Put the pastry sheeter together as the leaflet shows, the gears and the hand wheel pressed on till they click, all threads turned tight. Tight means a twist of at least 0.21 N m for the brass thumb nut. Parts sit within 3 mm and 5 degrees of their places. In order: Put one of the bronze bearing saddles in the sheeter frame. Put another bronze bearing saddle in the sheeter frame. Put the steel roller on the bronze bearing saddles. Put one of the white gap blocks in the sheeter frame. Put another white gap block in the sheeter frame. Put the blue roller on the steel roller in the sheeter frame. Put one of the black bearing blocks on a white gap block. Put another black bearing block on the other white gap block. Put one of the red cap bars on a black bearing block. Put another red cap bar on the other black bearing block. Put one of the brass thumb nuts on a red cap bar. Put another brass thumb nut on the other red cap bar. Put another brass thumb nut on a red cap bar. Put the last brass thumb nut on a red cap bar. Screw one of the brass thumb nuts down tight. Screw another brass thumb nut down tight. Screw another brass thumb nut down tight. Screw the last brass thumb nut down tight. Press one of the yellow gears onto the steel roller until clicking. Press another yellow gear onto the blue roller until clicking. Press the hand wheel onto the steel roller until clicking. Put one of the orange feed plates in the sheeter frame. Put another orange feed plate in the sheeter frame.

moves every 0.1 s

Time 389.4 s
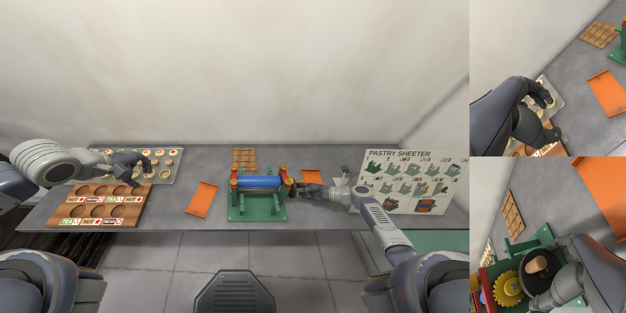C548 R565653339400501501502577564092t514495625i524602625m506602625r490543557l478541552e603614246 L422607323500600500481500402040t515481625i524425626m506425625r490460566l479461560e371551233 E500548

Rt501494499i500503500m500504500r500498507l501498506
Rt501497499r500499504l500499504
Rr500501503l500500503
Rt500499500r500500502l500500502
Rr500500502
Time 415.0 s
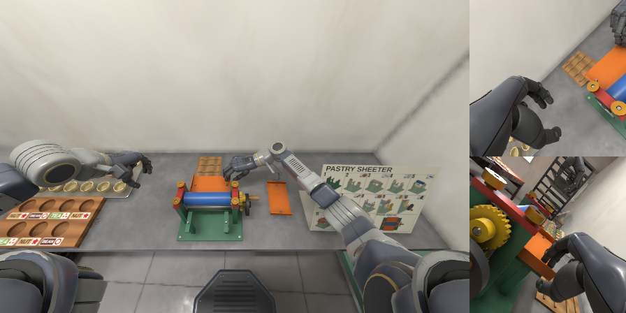C548 R495646348452588495414452486026t515527624i523568625m507567625r490541562l478539556e577611290 L423607323500600500481500402040t515481625i524425626m506425625r490460566l479461560e371551233 E500548

R501497500r500500502
R502490503500502500500
R504483506499504499500r500500502
R510486506498509498500e512496496
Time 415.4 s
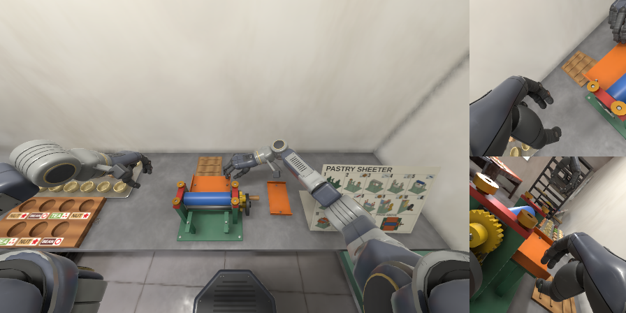C548 R495643349452588495413452489024t515527624i523567625m507567625r490541564l479539559e578610291 L423608323500600500481500402040t515481625i524425626m506425625r490460566l479461560e371551233 E500548

R516493504497516496500e518502486
R522499503495521495500r500499501e522506478
R526501502494525494500
R528501502494528493500
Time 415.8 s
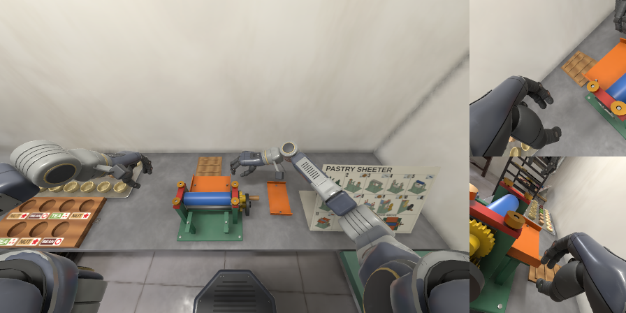C548 R504642352459591503411459519024t515527625i523567625m507567625r490540566l479539559e587612282 L423608323500600500481500402040t515481625i524425626m506425625r490460566l479461560e371551233 E500548

R529501503494530493500
R529501504493530494500
R529502504493530493500
R530502504493531492500
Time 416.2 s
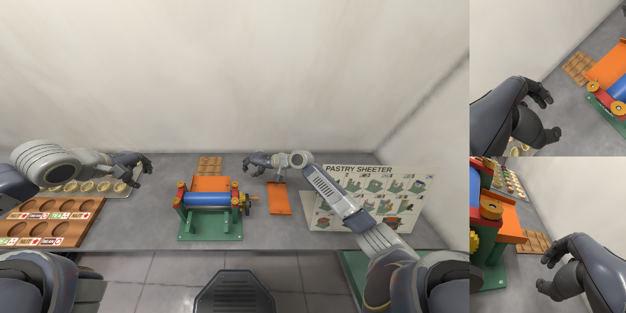C548 R516643354470595509422470555024t515527625i523567625m507567625r490540566l479539559e594614271 L423608323500600500481500402040t515481625i524425626m506425625r490460566l479461560e371551233 E500548

R530502504493531493500
R530502504493531493500e501502494
R530502505493531493500
R529502506493530493500
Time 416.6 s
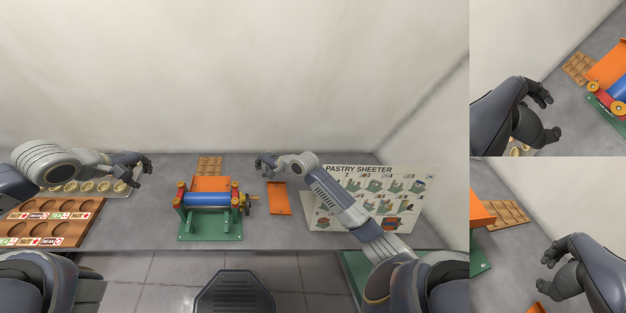C548 R531644356486599509459486590024t515527625i523567625m507566625r490540566l479539559e595615267 L422608323500600500481500402040t515481625i524425626m506425625r490460566l479461560e371551233 E500548

R527502505493528493500
R524502504494525494500
R520501503495521495500
R516501502496517495500
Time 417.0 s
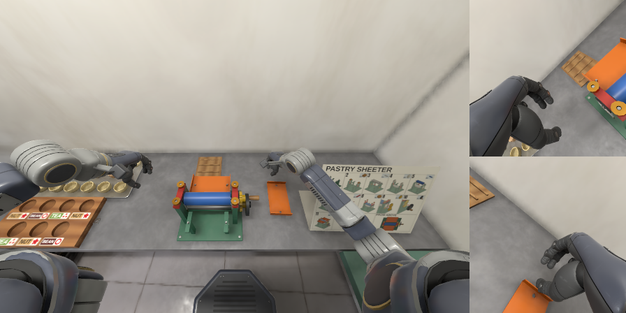C548 R542645358497600503494497600024t515527625i523567625m507566625r490540566l479539559e592616270 L423608323500600500481500402040t515481625i524425626m506425625r490460566l479461560e371551233 E500548

R512501502497512496500
R507500501499506498500e501496506
hold
R501500498500500500500
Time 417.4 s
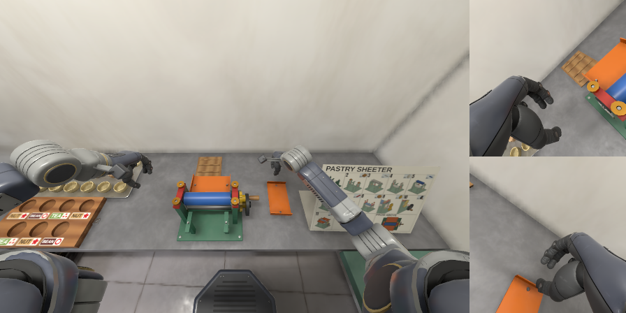C548 R545645358500600500506500600024t515527625i523567625m507566625r490540566l479539559e591615272 L423608323500600500481500402040t515481625i524425626m506425625r490460566l479461560e371551233 E500548

hold
hold
hold
R500499500
R499499500
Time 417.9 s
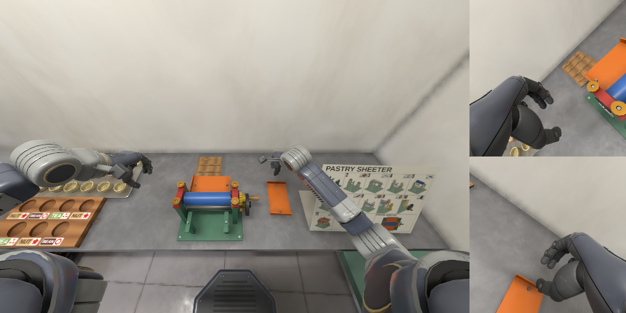C548 R545645358500600500506500600024t515527625i523567625m507566625r490540566l479539559e591615272 L423608323500600500481500402040t515481625i524425626m506425625r490460566l479461560e371551233 E500548

hold
hold
hold
B496500500
B486500500
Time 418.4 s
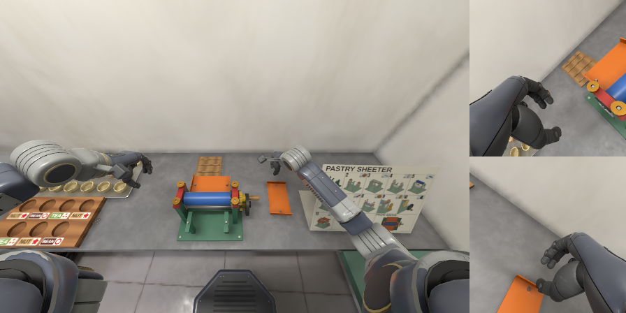C548 R545645358500600500506500600024t515527625i523567625m507566625r490540566l479539559e591615272 L423608323500600500481500402040t515481625i524425626m506425625r490460566l479461560e371551233 E500548

B471500500
B457501500
B447501501
B443501501
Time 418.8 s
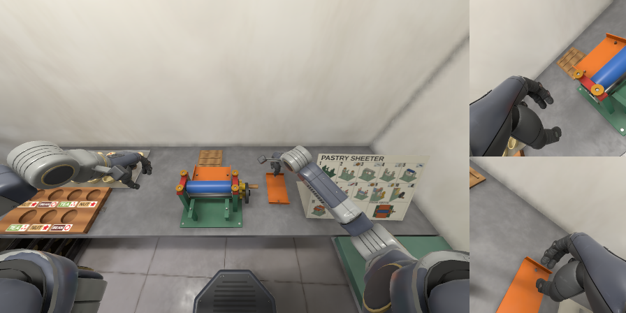C548 R545645357500600500506500600024t515527625i523567625m507566625r490540566l479539559e591615271 L422607322500600500481500402040t515481625i524425626m506425625r490460566l479461560e371551231 E500548

B446500501
R501502503 B454500500
B465500500
B479501500
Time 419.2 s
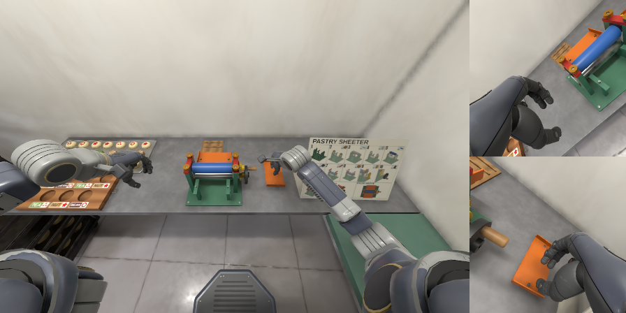C548 R545645359500600501506499600024t515527625i523567625m507566625r490540566l479539559e591615275 L423607324500600501481501402040t515481625i524425626m506425625r490460566l479461560e371552235 E500548

hold
hold
hold
hold
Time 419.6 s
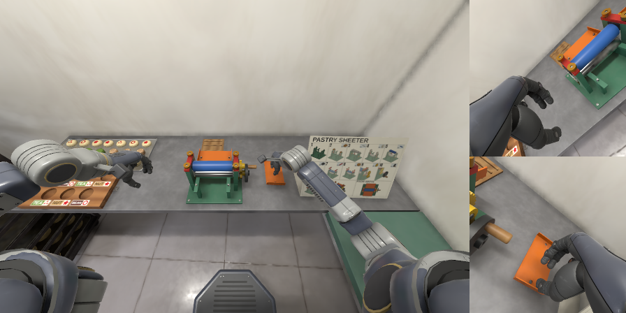C548 R545646358500600500506500600024t515527625i523567625m507566625r490540566l479539559e591615272 L423608323500600500481500402040t515481625i524425626m506425625r490460566l479461560e371551233 E500548

hold
hold
hold
hold
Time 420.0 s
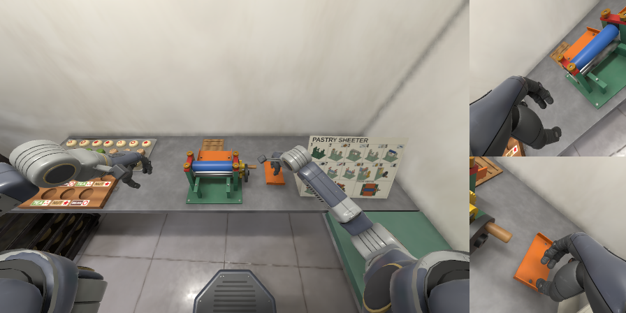C548 R545645359500600500506500600024t515527625i523567625m507566625r490540566l479539559e591615273 L422607323500600500481500402040t515481625i524425626m506425625r490460566l479461560e371551233 E500548

hold
hold
R501509499
R501520500
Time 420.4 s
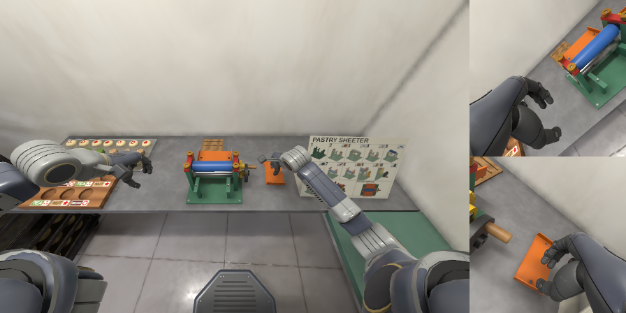C548 R545647358500600500506500600024t515527625i523567625m507566625r490540566l479539559e591616272 L423608323500600500481500402040t515481625i524425626m506425625r490460566l479461560e371551233 E500548

R502528501
R502530501
R501527501
R501521500e498503496
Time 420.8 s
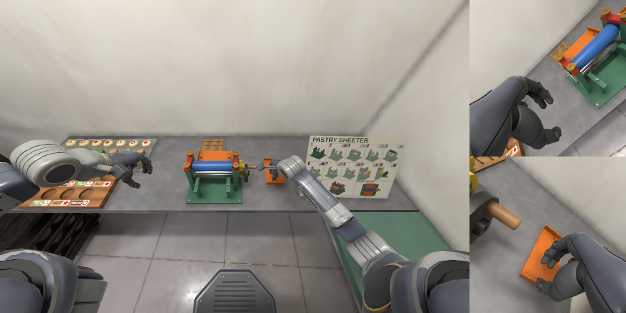C548 R545658359500600500506500600024t515527625i523567625m507566625r490540566l479539559e588620269 L423608323500600500481500402040t515481625i524425626m506425625r490460566l479461560e371551233 E500548

R500512499
hold
hold
hold
hold
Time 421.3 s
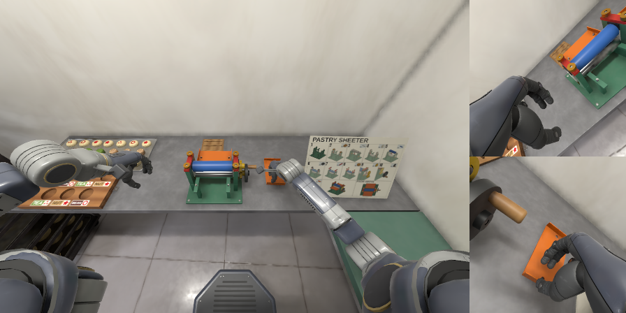C548 R545662360500600500506500600024t515527625i523567625m507566625r490540566l479539559e588620268 L423608323500600500481500402040t515481625i524425626m506425625r490460566l479461560e371551233 E500548

R501507499
R501514498
R501518498
R501520498500499500500
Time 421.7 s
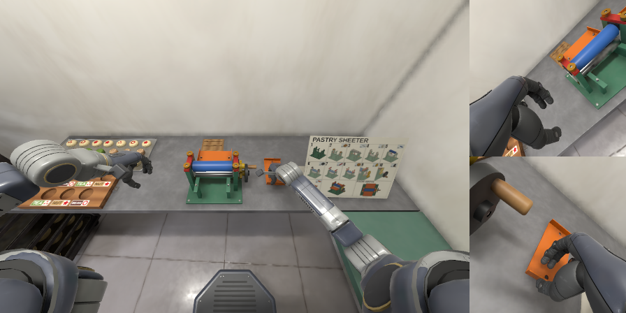C548 R545668359500600500506500600024t515527625i523567625m507566625r490540566l479539559e587621266 L423608323500600500481500402040t515481625i524425626m506425625r490460566l479461560e371551233 E500548

R501518498
R500513498
R500506498
hold
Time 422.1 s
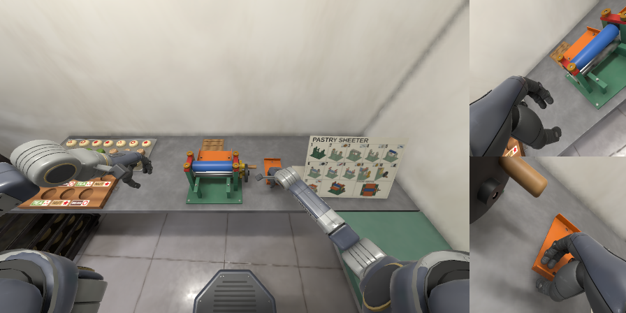C548 R545674359500600500505500600024t515527625i523567625m507567625r490540566l479539559e585623265 L423608323500600500481500402040t515481625i524425626m506425625r490460566l479461560e371551233 E500548

R501500499m499500500
hold
Rt500504500i500497500m500496500
Rt500505500i500496500m500495500
Rt500505500m500495500
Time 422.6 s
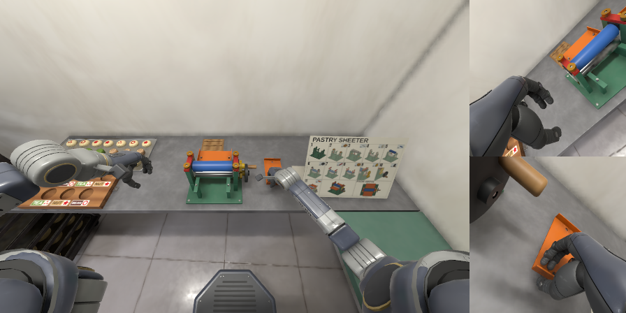C548 R546674359500600500505500600017t515531625i523564625m506563625r490540566l479539559e585623265 L423608323500600500481500402040t515481625i524425626m506425625r490460566l479461560e371551233 E500548

Rt500505500i500496500m500495500
Rt500505500i500501500m500495500
Rt500505500m500495500
Rt500505500m500495500
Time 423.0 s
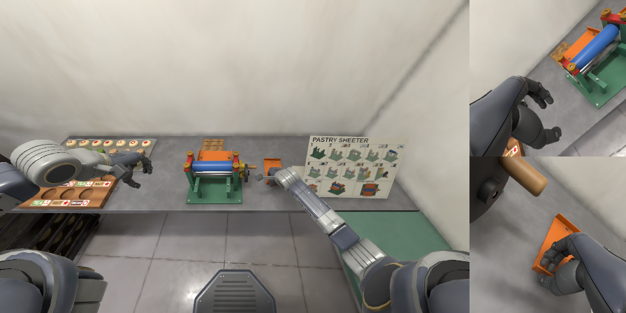C548 R546674359500600500505500600009t515537625i523564625m506557625r490540566l479539559e585623265 L423608323500600500481500402040t515481625i524425626m506425625r490460566l479461560e371551233 E500548

Rt500505500m500495500
Rt500505500m500495500
Rt500501499m500499500
R500500499t502523490i499489497m499490494r500500498l500501499
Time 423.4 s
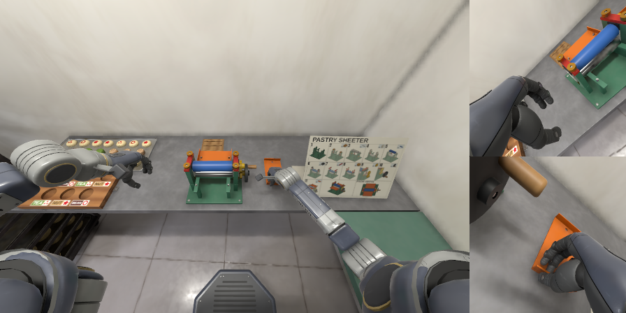C548 R546674359500600500505500600006t515539625i523564625m506554626r490540566l479539559e585623265 L423608323500600500481500402040t515481625i524425626m506425625r490460566l479461560e371551233 E500548

Rt506542474i497479492m498481487r500500497l500500498
Rt509551460i496472487m497474481l501500497
R501496499504500500500t509547462i497480490m497472480r500500497l501500497
R501492498508500500500t508547463m497471480r500500497
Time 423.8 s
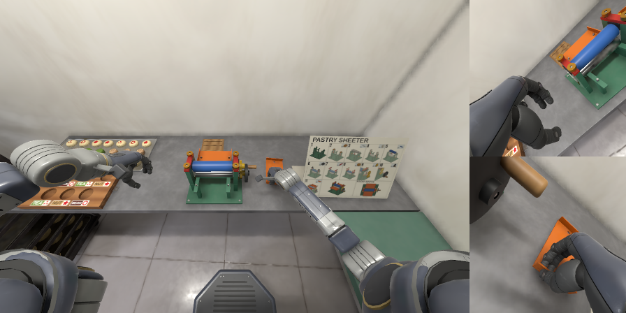C548 R545673359501600502505498600000t517544623i523556623m507554625r490540563l479539557e585623263 L423608323500600500481500402040t515481625i524425626m506425625r490460566l479461560e371551233 E500548

R501488496511500500500i497480489r500500497l501500498e497508481
R501486496513501500500i496479489r500500497l500500498e495509476
R501484496516501499500l500500498
R500483496518500499500t507545464i497477488r500501497l500500498
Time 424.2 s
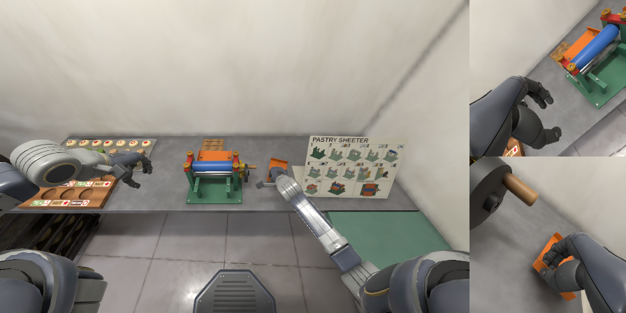C548 R546668358501598522505478598000t517546622i522558624m506554625r490540560l479539554e582628252 L422608323500600500481500402040t515481625i524425626m506425625r490460566l479461560e371551233 E500548

R500483496517500499500
R500485496515500500500t505543467i496474486m497471479l500501498
R500488497512500500500
R500491498510500499500m497471478r499501499
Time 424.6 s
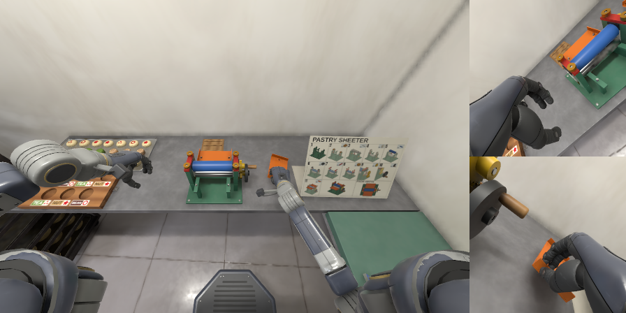C548 R545661358502590544505456590000t518547622i523559624m506554626r490541557l479540552e574632240 L423608323500600500481500402040t515481625i524425626m506425625r490460566l479461560e371551233 E500548

R500494499
Rt504542468l500501499
Rr500501499
R501499499501500500500
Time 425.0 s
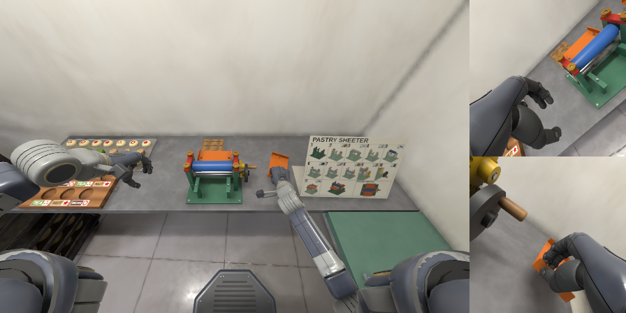C548 R545660358502588547505453588000t518546622i523559624m506554626r490542556l478541551e572632238 L423608323500600500481500402040t515481625i524425626m506425625r490460566l479461560e371551233 E500548

hold
hold
R500489498
R500477498t503541469i496473485m497471477r500501499l500501500
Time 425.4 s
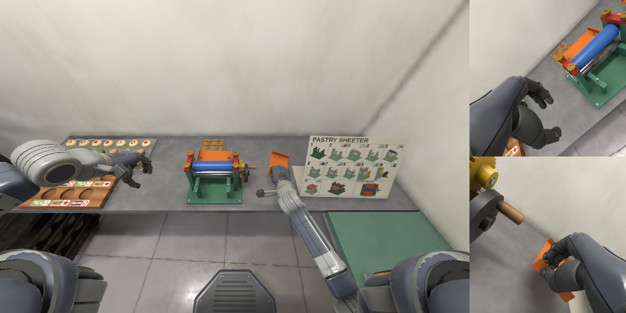C548 R545657358502588547505453588000t518546622i523559624m506554626r490542556l478541551e573632238 L423608323500600500481500402040t515481625i524425626m506425625r490460566l479461560e371551233 E500548

R501465499
R501457499501499499500
R498448497501497499500e522491519
R495441494501494500500
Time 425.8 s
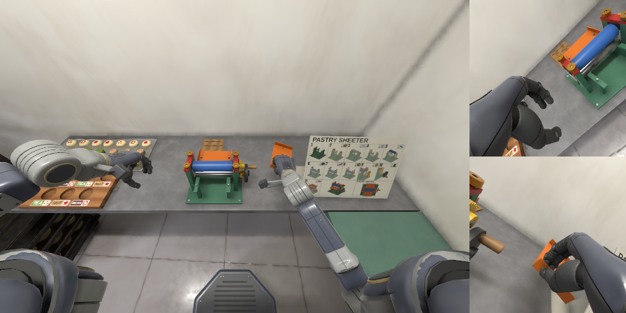C548 R544637358501588547501453588000t518546622i522560624m506554625r490543556l478542551e579630244 L423608323500600500481500402040t515481625i524425626m506425625r490460566l479461560e371551233 E500548

R490438490502487500500t502541470
R484442485502480499500
R478453480502474498500
R474466477503469498500
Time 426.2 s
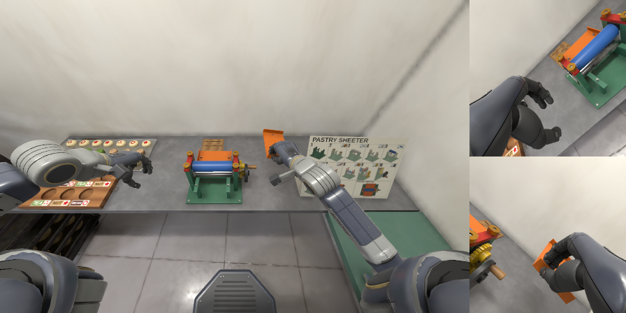C548 R537616352490587548478451584000t518546622i522560624m506554625r490543556l478542551e597618253 L422608323500600500481500402040t515481625i524425626m506425625r490460566l479461560e371551233 E500548

R472479476503466498500
R472489477503467499500t502540471i497472484m497470477e543445509
R475496479503470500500e536443510
R479499482502473500500e525447514
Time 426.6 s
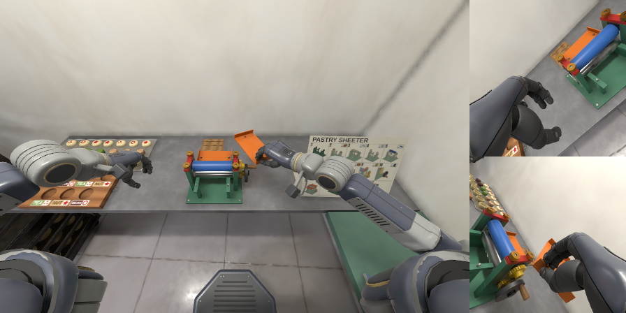C548 R522610341468586539436450559000t518546622i523559624m506554626r490543556l478542551e615596258 L422608323500600500481500402040t515481625i524425626m506425625r490460566l479461560e371551233 E500548

R480500484502474499500e511469515
R479500484502473499500e498495515
R476499482503472500500t501540471m497470476e488512517
R472499480503469500500e483519522
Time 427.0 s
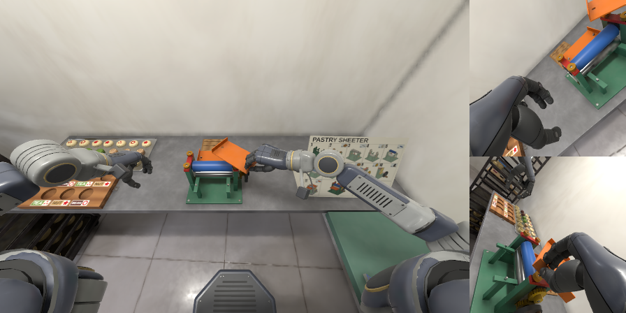C548 R513610334458586528419450531000t518546622i523559624m506554626r490543556l478542551e615590265 L422608323500600500481500402040t515481625i524425626m506425625r490460566l479461560e371551233 E500548

R471499478503467500500e478517530
R470501478503466499500e476511535
R471507479503468499500e474508535
R477526483502475500500e475514524
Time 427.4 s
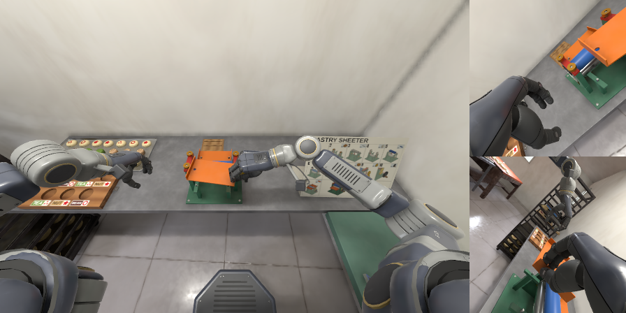C548 R500612325451587508413452486000t517546622i523559624m506554626r490543556l478542551e605595279 L422608323500600500481500402040t515481625i524425626m506425625r490460566l479461560e371551233 E500548

R485545489501483500500e478521510
R494549495501492500500e484522499
R500544502e488519495
R502536514e487513500
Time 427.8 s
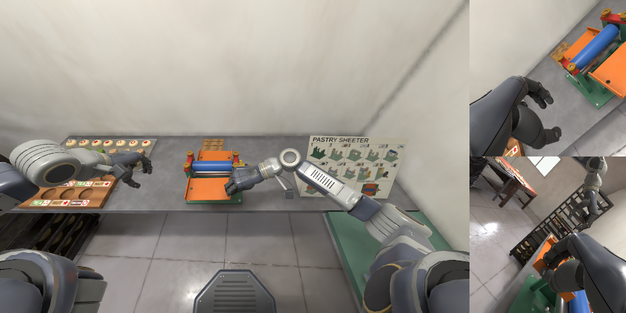C548 R496634323450587501417452473000t517546622i523559624m506554626r490543556l478542551e598603280 L423607323500600500481500402040t515481625i524425626m506425625r490460566l479461560e371551233 E500548

R501527522e485507509
R501518523
R501511519
R501504510
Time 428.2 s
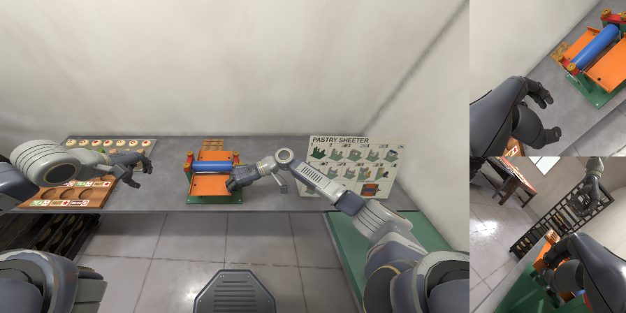C548 R496641332450587501416452473000t517546622i523559624m506554626r490543556l478542551e593605284 L423608323500600500481500402040t515481625i524425626m506425625r490460566l479461560e371551233 E500548

hold
hold
hold
R501499499500500501500
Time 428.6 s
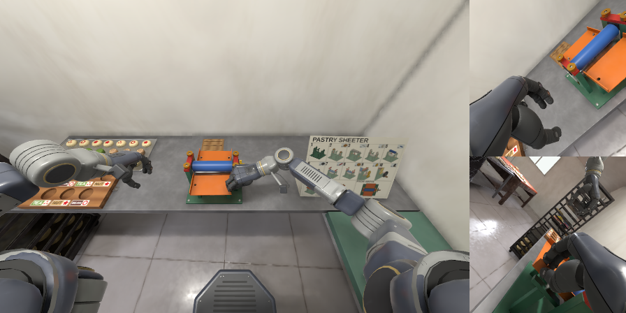C548 R496641333450587501416452473000t517546622i523559624m506554626r490543556l478542551e592606285 L423607323500600500481500402040t515481625i524425626m506425625r490460566l479461560e371551233 E500548

hold
R500499501
R500500502
R500501503
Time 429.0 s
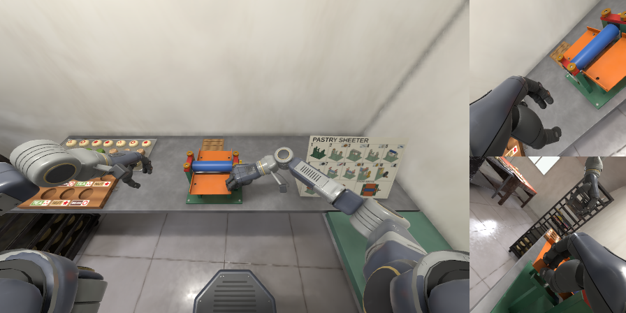C548 R496642334450587501417452473000t517546622i523559624m506554626r490543556l478542551e592606285 L423608323500600500481500402040t515481625i524425626m506425625r490460566l479461560e371551233 E500548

R500502503500501501500
R501502502
R501502500
R501502499
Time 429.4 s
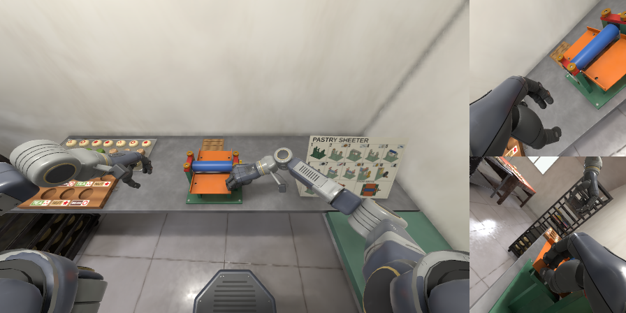C548 R496643335450586501416452474000t517546622i523559624m506554626r490543556l478542551e591606285 L423608323500600500481500402040t515481625i524425626m506425625r490460566l479461560e371551233 E500548

R501503499
R501504499
R500504499
R500503499
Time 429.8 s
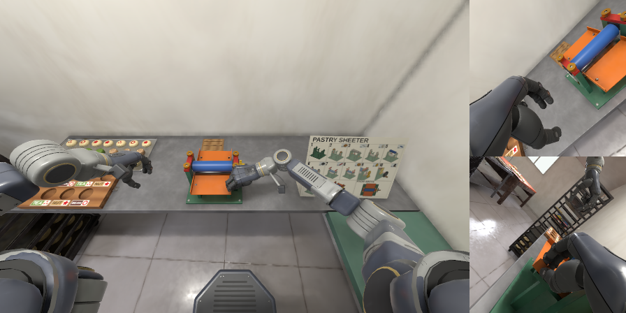C548 R496645335450586501416452474000t517546622i523559624m506554626r490543556l478542551e590607285 L423608323500600500481500402040t515481625i524425626m506425625r490460566l479461560e371551233 E500548

R501503499
R501503499
hold
hold
Rt500531482i497480490m498477484
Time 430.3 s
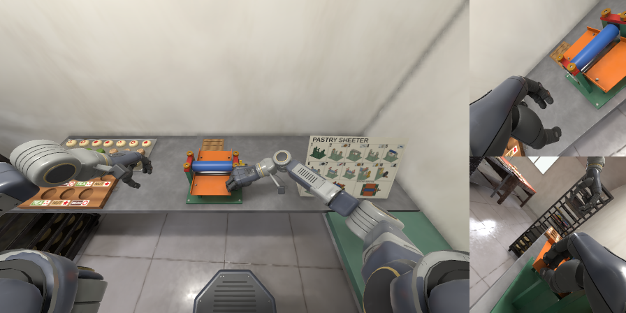C548 R496646335450586501417452474000t517546622i523559624m506554626r490543556l478542551e589608285 L423608323500600500481500402040t515481625i524425626m506425625r490460566l479461560e371551233 E500548

Rt499510496i499494498m499493496
Rt500499500i501501500m500501500
Rt501498500i503502500m500502500
R500500499t500497500i501503500m500502500
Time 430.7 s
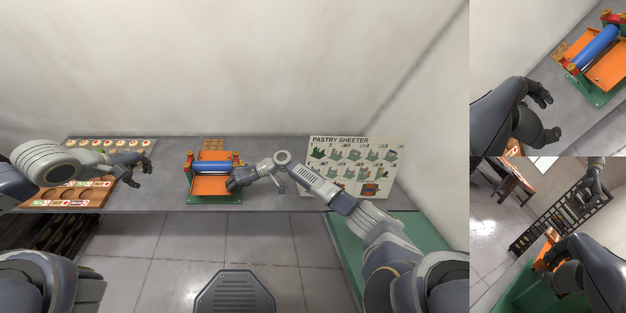C548 R496646335449586501417451474001t518544622i522562625m506557626r490543556l478542551e589608285 L423608323500600500481500402040t515481625i524425626m506425625r490460566l479461560e371551233 E500548

Rt500495500i501504500m500504499r500500501
Rt498481502i501515501m500516499r500499502l500499501
Rt498470501i501519500m500520499r500498506l501498505
Rt498478502i501513501m500516500r500499504l500498504
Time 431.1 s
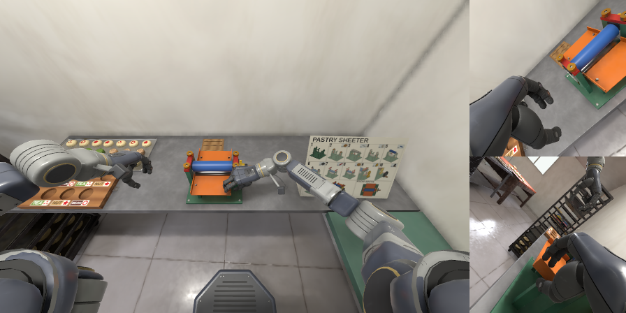C548 R496646335449586501417451474038t516522624i523578625m506573625r490541559l478540553e589608285 L423608323500600500481500402040t515481625i524425626m506425625r490460566l479461560e371551233 E500548

Ri500504500m500507500r500499506l501498506
Ri500497500r500499505
Rr500499505l501499504
Rr500500502
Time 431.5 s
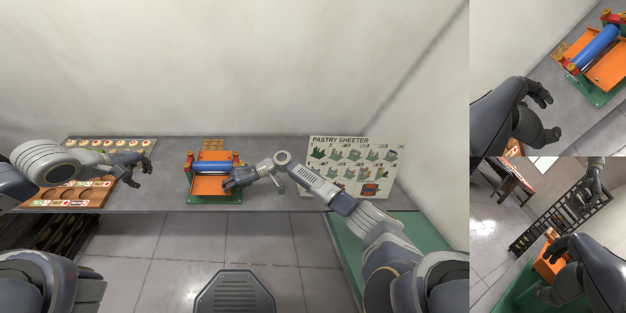C548 R496646335449586501417451474046t515516625i523577625m506577625r490540565l479539559e589608285 L423608323500600500481500402040t515481625i524425626m506425625r490460566l479461560e371551233 E500548

Rr500500501
R501497498
R502490495e506494501
R503482491
R506476488
